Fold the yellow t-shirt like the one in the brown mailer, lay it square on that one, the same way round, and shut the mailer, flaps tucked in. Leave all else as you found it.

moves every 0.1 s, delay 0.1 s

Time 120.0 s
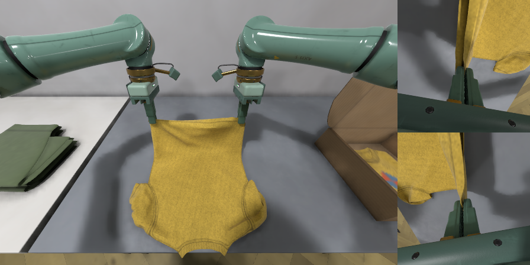C545 R535571335501598482499518598003e587517295 L463573335500598482501482402002e409522295 E500545

R500514513 L500515514
R500514513 L500514514
R499514513501500501500 L501514513
R499514513 L500514513
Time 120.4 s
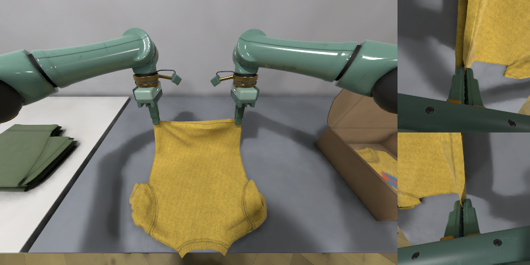C545 R534578341500598482499518598003e584522298 L463579341500598482501482402002e413526297 E500545

R500514513 L500514513
R500513512 L500513513501500500500
R500512512501500500500 L500512512
R500511511 L500512511
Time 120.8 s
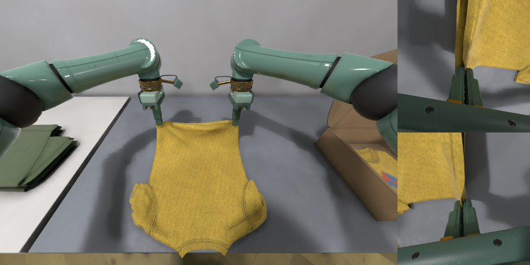C545 R535583347500598483499517598003e580527300 L463585346500598483501483402002e417531299 E500545

R500512511501500500500 L500512511501500500500
R499511511502500500500 L500511512502500500500
R499511511 L500511512
R500511511 L500511511
